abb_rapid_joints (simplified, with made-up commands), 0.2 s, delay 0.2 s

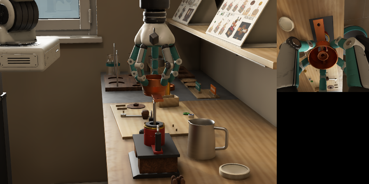R joints 39 32 90 0 58 -162, 516 -365 252, 0 0 -100, -54 84 0, 66, tips 0 -41 146, 39 -13 146, 24 33 146, -24 33 146, -39 -13 146. Torso joints 761. Base. Camera 471 -1559 488, 0 97 -22, 100 0 -1
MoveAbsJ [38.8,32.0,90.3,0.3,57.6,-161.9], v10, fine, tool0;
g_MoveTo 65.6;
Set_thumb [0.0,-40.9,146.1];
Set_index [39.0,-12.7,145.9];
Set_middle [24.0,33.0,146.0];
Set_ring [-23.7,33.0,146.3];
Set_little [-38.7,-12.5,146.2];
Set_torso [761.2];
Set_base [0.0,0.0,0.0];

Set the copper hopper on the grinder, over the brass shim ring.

MoveAbsJ [38.9,34.1,91.4,0.3,54.3,-162.0], v100, fine, tool0;
g_MoveTo 50.6;
Set_thumb [0.0,-27.9,142.1];
Set_index [21.3,-7.0,139.8];
Set_middle [12.8,18.0,139.8];
Set_ring [-12.7,17.3,140.3];
Set_little [-20.9,-7.0,139.9];
